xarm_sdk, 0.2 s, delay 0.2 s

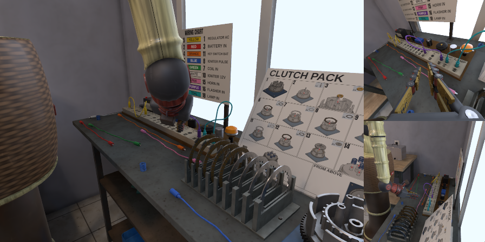R 483 -199 118, 52 63 -58, 63 -74 -23, 20. Camera 104 -704 330, 59 74 -31, 77 -63 -3
arm.set_servo_cartesian([483.3, -198.8, 117.8, -158.4, -51.5, 23.4])
arm.set_gripper_position(131)

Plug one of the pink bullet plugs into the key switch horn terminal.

arm.set_servo_cartesian([491.2, -225.5, 122.3, -173.1, -23.7, 61.1])
